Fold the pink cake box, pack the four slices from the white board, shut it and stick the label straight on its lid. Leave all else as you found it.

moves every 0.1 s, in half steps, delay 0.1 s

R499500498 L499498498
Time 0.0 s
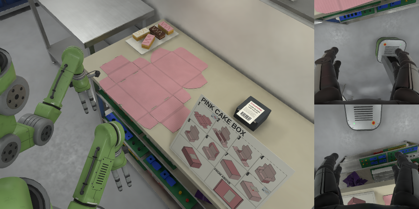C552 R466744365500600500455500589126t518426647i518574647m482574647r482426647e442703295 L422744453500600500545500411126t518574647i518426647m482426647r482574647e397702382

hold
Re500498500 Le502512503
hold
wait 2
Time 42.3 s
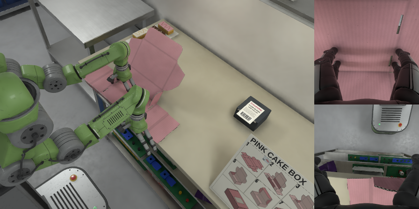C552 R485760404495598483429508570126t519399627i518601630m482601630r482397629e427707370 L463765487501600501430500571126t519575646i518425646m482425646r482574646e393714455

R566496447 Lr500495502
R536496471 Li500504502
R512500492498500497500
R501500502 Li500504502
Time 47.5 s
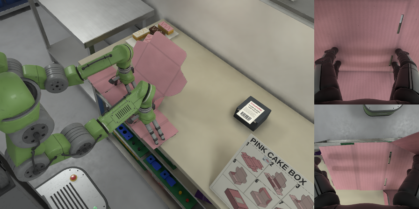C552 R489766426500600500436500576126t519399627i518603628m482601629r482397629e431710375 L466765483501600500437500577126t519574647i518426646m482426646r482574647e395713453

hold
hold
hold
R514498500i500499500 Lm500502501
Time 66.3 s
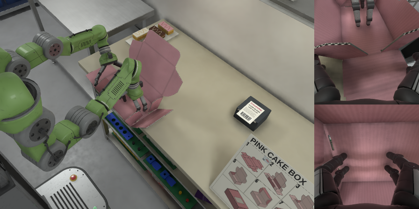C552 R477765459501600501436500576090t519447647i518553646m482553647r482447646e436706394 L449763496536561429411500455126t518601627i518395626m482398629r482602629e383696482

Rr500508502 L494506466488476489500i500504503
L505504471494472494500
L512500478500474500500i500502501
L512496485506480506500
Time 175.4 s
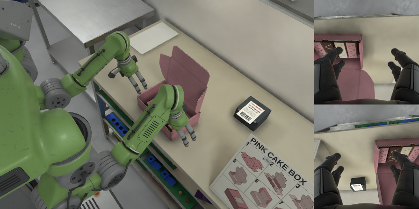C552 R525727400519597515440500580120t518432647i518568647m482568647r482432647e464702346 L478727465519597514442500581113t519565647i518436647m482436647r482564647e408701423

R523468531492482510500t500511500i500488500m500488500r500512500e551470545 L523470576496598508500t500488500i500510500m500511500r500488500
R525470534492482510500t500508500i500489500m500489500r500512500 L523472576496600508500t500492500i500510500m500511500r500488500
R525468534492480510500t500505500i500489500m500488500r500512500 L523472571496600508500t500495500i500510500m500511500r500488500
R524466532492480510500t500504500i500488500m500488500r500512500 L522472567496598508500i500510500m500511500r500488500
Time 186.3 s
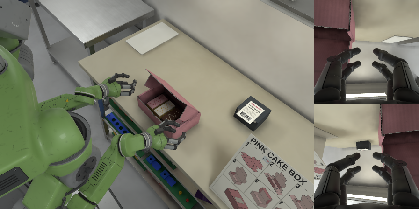C552 R525732399580539546452496588028t518478646i518522646m482522647r482478646e432720308 L472732467564539566427503568028t518522646i518478647m482478647r482522646e359715402

R501502502
L501500502
hold
hold
L500500500
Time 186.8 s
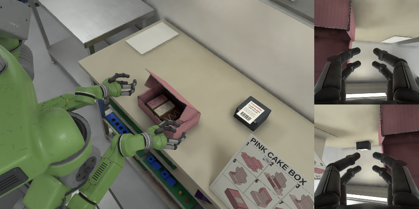C552 R525733400580539546452496588028t518478646i518522646m482522647r482478646e432720308 L472732467564539566427503568028t518522646i518478647m482478647r482522646e360715402

R483482507483486497500t500494500i500506500m500506500r500494500e501502497 L502504525495494518500t500506500i500494500m500494500r500506500e539510505
R453452519456462488500t500491500i500508500m500509500r500491500e508504497 L509512568485484550500t500511500i500489500m500488500r500511500e612516524
R430428529437444481500e520504506 L514518598478480576500t500516500i500484500m500484500r500516500e671508553
R425422535429438480500 L517518609473480587500t500517500i500482500m500482500r500518500
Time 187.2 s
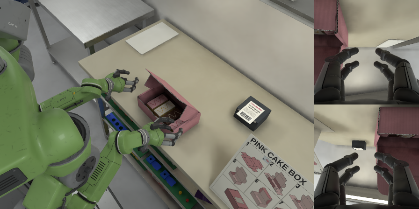C552 R517724403573545552435521573042t518471646i518528646m482529647r482471646e434721308 L473736479543560567423486562048t518532647i518469647m482469647r482531647e378718406

R430426539430438481500i500502500 L517520606472480581500t500518500i500481500m500481500r500519500
R436430545436442482500e553490573 L524518599472484566500t500518500i500481500m500481500r500519500e609472560
R443432555439444483500 L532520592472490552500t500519500i500481499m500481500r500519500
R454432576439444483500 L556526588461500528500t500519500i500481499m500481500r500519500
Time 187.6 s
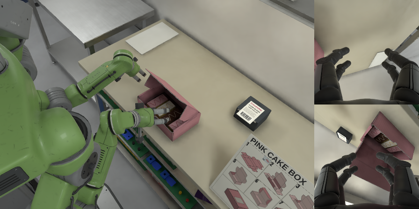C552 R503711412558561554420554525045t518469646i518530646m482531647r482469646e444719321 L477741499503583556430462560093t518555647i518446647m482446647r482554647e412709425

R468430597436444482500 L579528584456508503500t500515500i500481499m500481499r500519499
R477430606439448483500 L587536577454512485500t500516498i500481497m500481497r500519497
R479434603444450484500 L586534573456514481500t500515495i500482494m500482494r500518494
R483448583456458488500 L581528547463512481500t500518491i500482490m500482490r500518490
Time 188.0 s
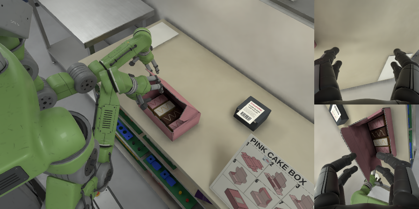C552 R498698432548576543428563469045t518469646i518530646m482531647r482469646e453705352 L494748515507596526434485574126t518576645i518423645m482423645r482577645e431696447

R491468559468470492500 L578524509475508483500t500518488i500481488m500481488r500519488
R500492536482482495500 L575520465485504488500t500520485i500479487m500480487r500520487
R509512521493492497500 L572516431t500512490m500485490r500515490
R515526512499498498500 L563514418t500508493
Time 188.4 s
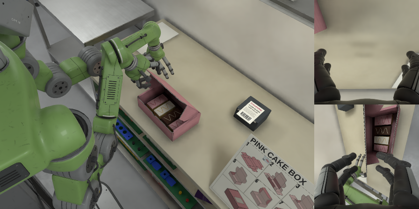C552 R497696443545581537437559449045t518469646i518530646m482531647r482469646e456697363 L510753511515598513436499577126t518599630i518400630m482401631r482599631e440689453

R518530510 L549512422i500498498
R519532514 L523508437
R518534517 L496504447
R512526511500498500500 L485500462
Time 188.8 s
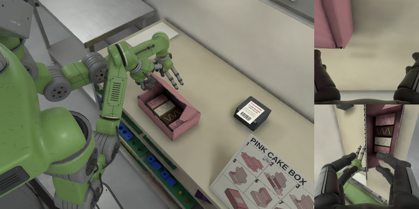C552 R502703445545581537437559449045t518469646i518530646m482531647r482469646e457701365 L516755498515598514436499577126t518601627i518398629m482399629r482601629e441692446

R505510504
hold
hold
hold
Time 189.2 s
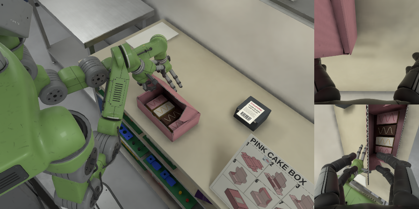C552 R502704446545581538438559448045t518469646i518530646m482531647r482469646e457701365 L514755496516598514436500577126t518601627i518398629m482399629r482601629e440693444

hold
L498498497
R495498496 L497498495
hold
R497498495 Li500499499
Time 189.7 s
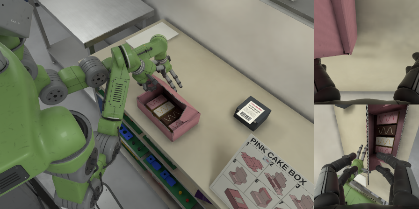C552 R502704446545581538438559448045t518469646i518530646m482531647r482469646e457701364 L514755495516598513436500577126t518601627i518398629m482399629r482601629e440693444

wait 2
Rt500503500i500497500m500497500r500503500
Rt500504500i500496500m500495500r500504500
Rt500504500i500496500r500504500
Rt500504500i500496500m500495500r500504500
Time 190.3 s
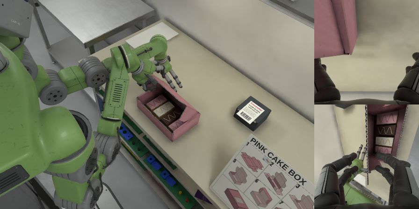C552 R502704446545581538438559448040t518472646i518528646m482528647r482472646e457701364 L514755495516598513436500577126t518601627i518398629m482399629r482601629e440693444

Rt500504500i500496500m500495500r500504500
Rt500504500i500496500m500495500r500504500
Rt500504500i500496500m500495500r500504500
Rt500504500i500496500m500495500r500504500
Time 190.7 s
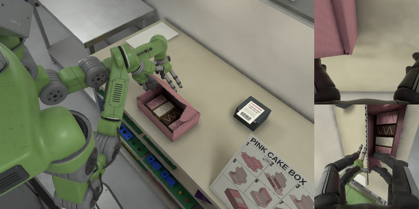C552 R502704446545581538438559448030t518477646i518523646m482522647r482476646e457701364 L514755495516598513436500577126t518601627i518398629m482399629r482601629e440693444

Rt500504500i500496500m500495500r500504500
Rt500504500i500496500m500495500r500504500
Rt500504500i500496500m500495500r500504500 Li500498499
Rt500504500i500496500m500495500r500504500
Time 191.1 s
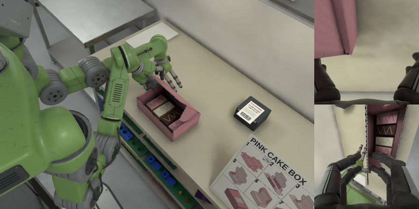C552 R502704446545581538438559448021t518482646i518519646m482517647r482481646e457701364 L514755495516598513436500577126t518601627i518398629m482399629r482601629e440693444

Rt500504500i500496500m500495500r500504500 Li500499499
Rt500504500i500496500m500495500r500504500
Rt500504500i500496500m500495500r500504500
Rt500504500i500496500m500495500r500504500 Li500500499
